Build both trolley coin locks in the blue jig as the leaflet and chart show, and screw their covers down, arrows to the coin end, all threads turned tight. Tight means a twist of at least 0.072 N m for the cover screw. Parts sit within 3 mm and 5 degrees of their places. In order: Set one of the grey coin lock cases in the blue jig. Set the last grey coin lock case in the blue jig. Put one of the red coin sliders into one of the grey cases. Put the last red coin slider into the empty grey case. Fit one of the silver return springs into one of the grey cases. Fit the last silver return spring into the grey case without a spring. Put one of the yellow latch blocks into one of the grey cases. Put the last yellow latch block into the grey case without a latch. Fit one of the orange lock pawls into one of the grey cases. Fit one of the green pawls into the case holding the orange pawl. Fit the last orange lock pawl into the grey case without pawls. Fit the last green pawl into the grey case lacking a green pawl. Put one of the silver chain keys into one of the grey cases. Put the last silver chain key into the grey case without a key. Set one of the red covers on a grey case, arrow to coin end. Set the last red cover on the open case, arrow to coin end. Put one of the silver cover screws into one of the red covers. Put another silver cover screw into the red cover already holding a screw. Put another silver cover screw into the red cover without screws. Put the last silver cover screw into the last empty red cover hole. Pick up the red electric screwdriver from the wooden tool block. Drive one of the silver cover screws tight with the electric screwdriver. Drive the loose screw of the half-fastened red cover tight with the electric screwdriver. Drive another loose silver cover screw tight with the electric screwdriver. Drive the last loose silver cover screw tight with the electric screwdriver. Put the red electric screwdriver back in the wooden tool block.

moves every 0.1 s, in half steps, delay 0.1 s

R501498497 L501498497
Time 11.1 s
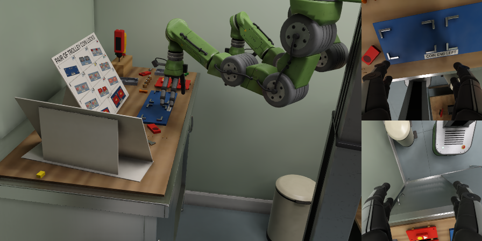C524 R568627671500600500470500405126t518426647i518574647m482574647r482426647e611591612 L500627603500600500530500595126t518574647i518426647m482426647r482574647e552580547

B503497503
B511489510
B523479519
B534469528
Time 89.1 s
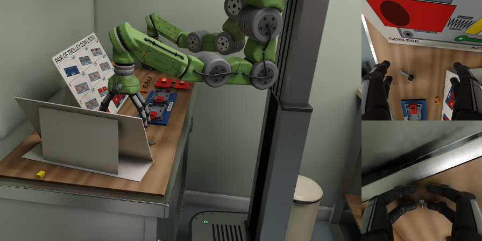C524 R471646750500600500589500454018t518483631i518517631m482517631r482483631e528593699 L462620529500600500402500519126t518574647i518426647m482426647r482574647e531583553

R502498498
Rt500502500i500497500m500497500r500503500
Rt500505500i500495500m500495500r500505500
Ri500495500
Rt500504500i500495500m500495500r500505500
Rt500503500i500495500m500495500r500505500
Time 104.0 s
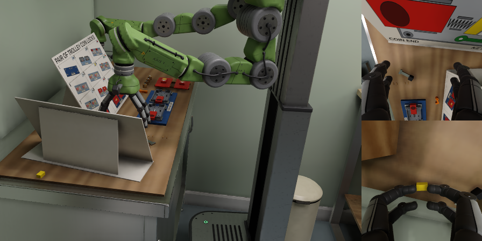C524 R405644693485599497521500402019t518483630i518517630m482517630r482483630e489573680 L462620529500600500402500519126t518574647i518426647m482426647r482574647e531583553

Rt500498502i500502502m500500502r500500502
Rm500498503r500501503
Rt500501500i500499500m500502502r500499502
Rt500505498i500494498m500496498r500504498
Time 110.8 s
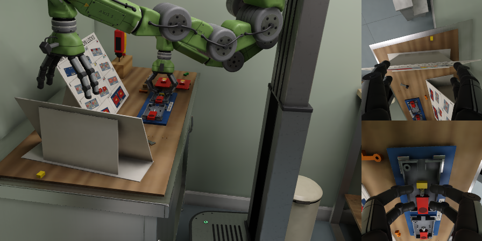C524 R487639641497599483599501487028t518478630i518522630m482522630r482478630e562602663 L429584495500600500407500537126t518574647i518426647m482426647r482574647e495543529

R502460502
R502464502
R502474502
hold
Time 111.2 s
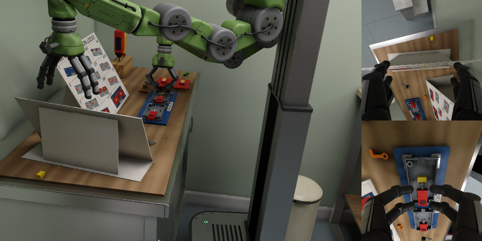C524 R487632641497599483599501487028t518478630i518522630m482522630r482478630e561598663 L429584495500600500407500537126t518574647i518426647m482426647r482574647e495543529

hold
hold
hold
B500504493
B499513478
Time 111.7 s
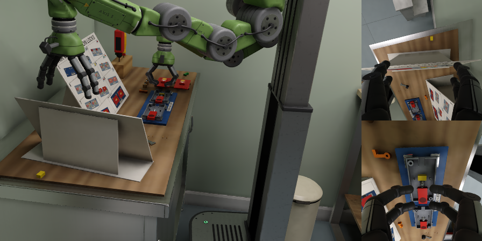C524 R487630641497599483599501487028t518478630i518522630m482522630r482478630e561597663 L429584496500600500407500537126t518574647i518426647m482426647r482574647e495543529

B498526459
B498536444
B498541436
B498540437
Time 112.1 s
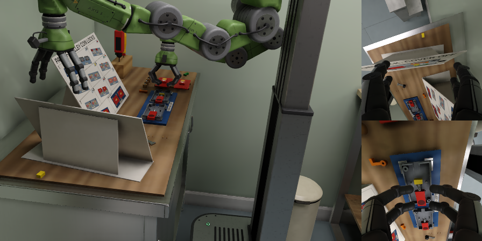C524 R492630643495598483597501475028t518478630i518522630m482522630r482478630e568597653 L416584506500600500412500548126t518574647i518426647m482426647r482574647e484543530

B498535446
B499525460
B500512479
hold
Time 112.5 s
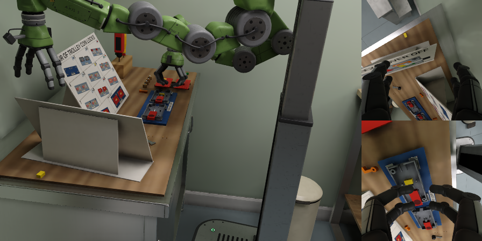C524 R496630641493599485593501463028t518478630i518522630m482522630r482478630e572597645 L403585515500600500419500559126t518574647i518426647m482426647r482574647e476543532

hold
hold
hold
hold
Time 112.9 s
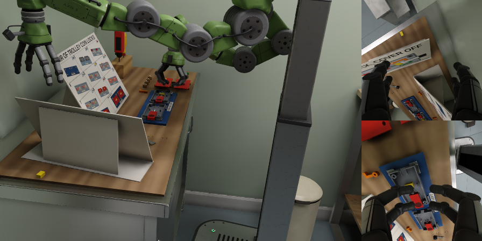C524 R497630643492598484592501462028t518478630i518522630m482522630r482478630e573597644 L402584519500600500420500560126t518574647i518426647m482426647r482574647e475543533

R501498496
hold
hold
hold
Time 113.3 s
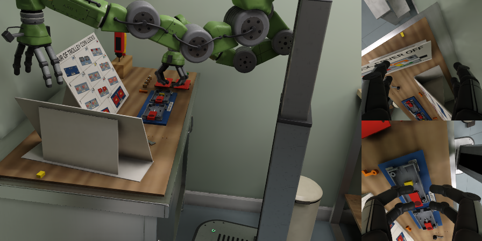C524 R496630642493599485592501462028t518478630i518522630m482522630r482478630e573597644 L402584517500600500420500560126t518574647i518426647m482426647r482574647e475543532

hold
hold
hold
hold
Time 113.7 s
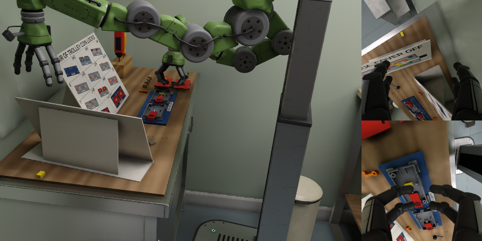C524 R497630642492599485592501462028t518478630i518522630m482522630r482478630e573597644 L402584517500600500420500560126t518574647i518426647m482426647r482574647e475543532

hold
hold
hold
hold
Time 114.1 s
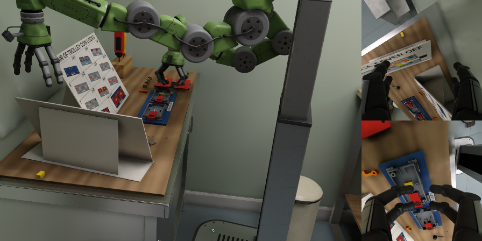C524 R497630642492599485592501462028t518478630i518522630m482522630r482478630e573597644 L402584517500600500420500560126t518574647i518426647m482426647r482574647e475543532

hold
hold
L504502486501488502500t500495500i500505500m500505500r500495500
L504506472501476502500t500490500i500510500m500510500r500490500
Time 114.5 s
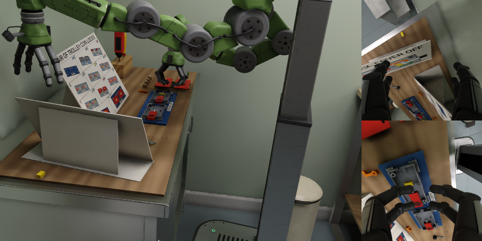C524 R497630642492599485592501462028t518478630i518522630m482522630r482478630e573597644 L402584517500600500420500559126t518574647i518426647m482426647r482574647e475543532

L506510458502468501500t500488500i500512500m500512500r500488500
L507510454503464503500t500490500i500511500m500511500r500489500
L507512452503460503500t500493500i500511500m500511500r500489500
L507514452501458504500t500495500i500511500m500511500r500489500
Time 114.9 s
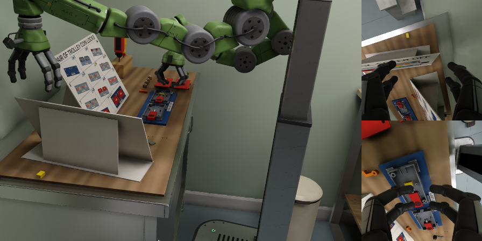C524 R497630642492599485592501462028t518478630i518522630m482522630r482478630e573597644 L402587507498600502407498535102t518559647i518441647m482441647r482559647e475547526

L507512452501460502500t500495500i500511500m500511500r500489500
L507514454502460501500t500494500i500511500m500511500r500489500
L507512454503460503500t500493500i500511495m500511495r500489495
L507516452503460503500t500492500i500511491m500511491r500489491
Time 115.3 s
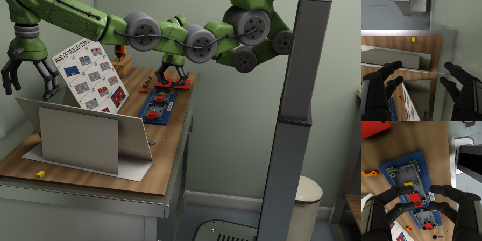C524 R497630642492599485592501462028t518478630i518522630m482522630r482478630e573597644 L403590497496600503400496507081t518552647i518455646m482455646r482545646e475550521

L507518452502460501500t500491499i500512485m500512485r500488485
L505520455502460501500t500491496i500511488m500511488r500488488
L503526462503460503500t500491492i500511492m500511492r500489492
L503532468503460503500t500491489i500509497m500509497r500491497
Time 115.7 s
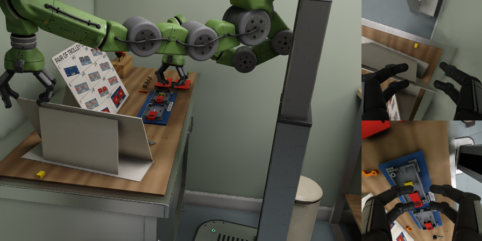C524 R497630642492599485592501462028t518478630i518522630m482522630r482478630e573597644 L403595488494600504402495479055t518541643i518470632m482470632r482530632e476552515

L505538474503460503500t500488487i500503499m500503499r500497499
L504540480503460503500t500490491i500504500m500504500r500497500
L506546484502460501500t500492495i500502500m500502500
L506548486502460501500t500494499r500498500
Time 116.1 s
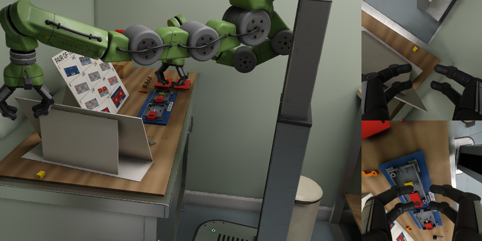C524 R497630642492599485592501462028t518478630i518522630m482522630r482478630e573597644 L403604483492600504413495452037t518528631i518475631m482475631r482525631e477558513

L506550492503460503500t500504503i500503499m500503499r500497499
L506552498503460503500t500497500i500501500m500501500r500499500
L507554504505460503500
L509554508505460503500i500499500m500499500
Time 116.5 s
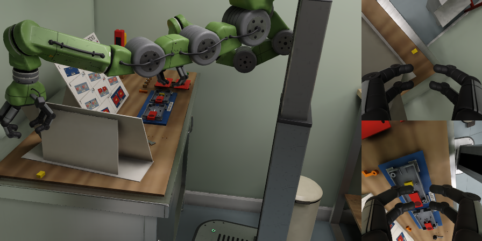C524 R497630642492599485592501462028t518478630i518522630m482522630r482478630e573597644 L404615482489599504430495429033t518526631i518477630m482477630r482523630e479567513

L509556508505460503500
L509558508505460503500
L509556508505460503500
L509554508505462503500
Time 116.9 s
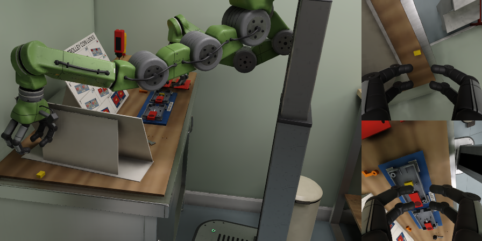C524 R497630642492599485592501462028t518478630i518522630m482522630r482478630e573597644 L405627483487599504453498412032t518524631i518476630m482476630r482524631e482577514

L509548508504466501500
L508540506504472501500
L506522505502482501500
hold
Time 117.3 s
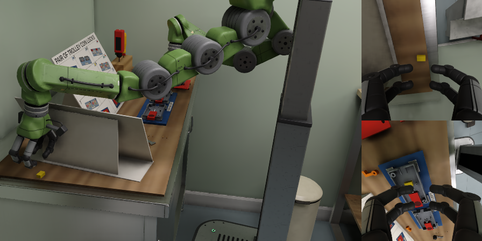C524 R497630642492599485592501462028t518478630i518522630m482522630r482478630e573597644 L406635484485599505470500404032t518524631i518476630m482476630r482524631e484582515

hold
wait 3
L502496499
hold
hold
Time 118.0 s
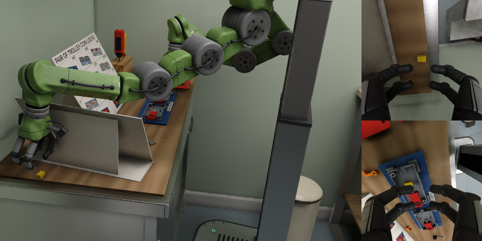C524 R497630642492599485592501462028t518478630i518522630m482522630r482478630e573597644 L406636484485599504472500404032t518524631i518476630m482476630r482524631e484582515

hold
L503510503
L501524504
L501534504502498499500
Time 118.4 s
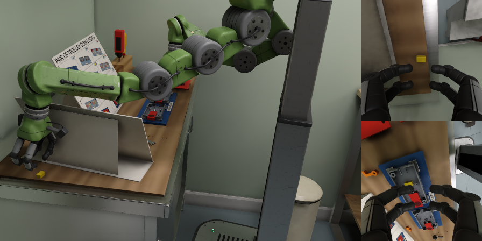C524 R497630642492599485592501462028t518478630i518522630m482522630r482478630e573597644 L405638484485599504472500404032t518524631i518476630m482476630r482524631e484583515

L501534502
L501528502
L502518501
L502506501
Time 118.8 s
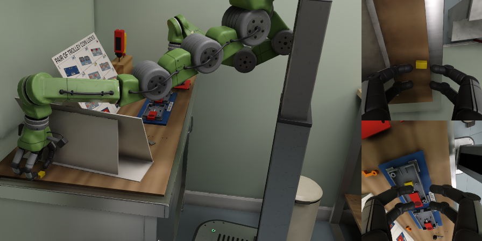C524 R497630642492599485592501462028t518478630i518522630m482522630r482478630e573597644 L405644484486599505473501404032t518524631i518476630m482476630r482524631e484582515

hold
hold
hold
L503496503499500502500t500495500i500505500m500505500r500494500
Lt500489500i500511500m500511500r500489500
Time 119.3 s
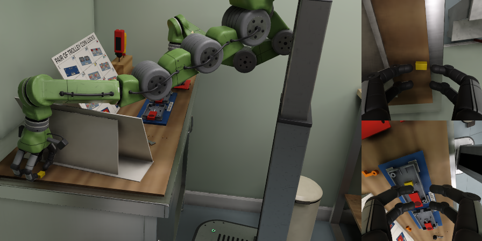C524 R497630642492599485592501462028t518478630i518522630m482522630r482478630e573597644 L405645484485599505473501404032t518524631i518476630m482476630r482524631e484582515

Lt500489500i500512500m500512500r500489500
Lt500501499i500501499m500501499r500498499
Lt500500498i500503498m500502498r500497498
Lt500499497i500504496m500502497r500497497
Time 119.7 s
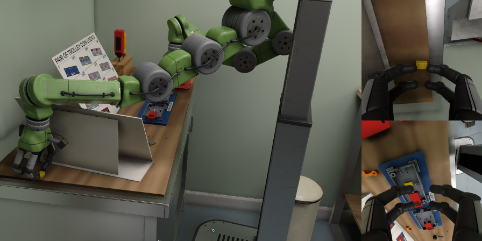C524 R497630642492599485592501462028t518478630i518522630m482522630r482478630e573597644 L405644484484599504473500404016t518516631i518483631m482486630r482514631e484583515

Lt500495498i500507497m500506497r500494497
Li500507497m500506498r500494497
Lt500495498i500508497m500505499r500495498
Lt500494498i500509497
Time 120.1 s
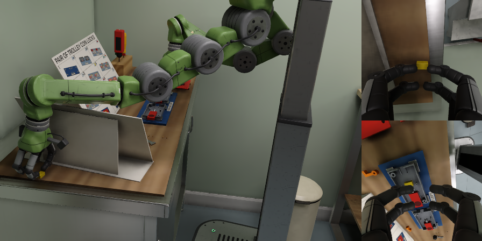C524 R497630642492599485592501462028t518478630i518522630m482522630r482478630e573597644 L405645484484599504473500404016t518517630i518484629m482490627r482509627e484583515

Lm500503500r500497500
Lt500493497i500510496
hold
L502498501
L502488501500502500500
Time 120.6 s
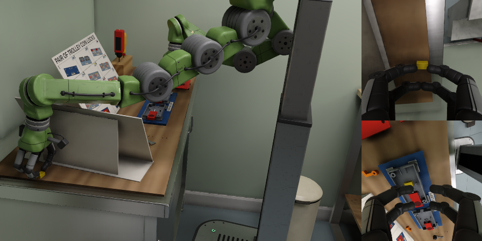C524 R497630642492599485592501462028t518478630i518522630m482522630r482478630e573597644 L405644484484599504473500404016t518516631i518484631m482492627r482506627e484583515

L505474503498506501500
L506460500498512501500
L509456502498520501500
L510456499498528501500
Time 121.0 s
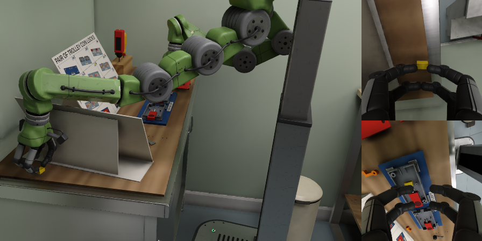C524 R497630642493599485592501462028t518478630i518522630m482522630r482478630e573597644 L405638484485599505465499406016t518516631i518484631m482492627r482506627e484583515

L514462498498534499500
L515466495496536499500
L515470495496538501500
L515474495498538501500
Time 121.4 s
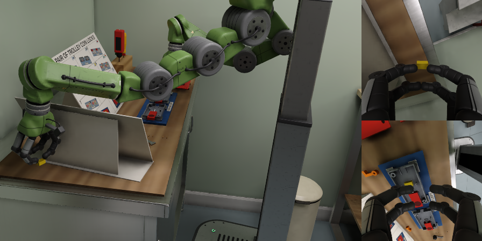C524 R497630642492599485592501462028t518478630i518522630m482522630r482478630e573597644 L408632483486599506443496418016t518516631i518484631m482492627r482506627e485583514

L516474497498538501500
L514472498496536499500
L514472498496536499500
L512470499498536501500
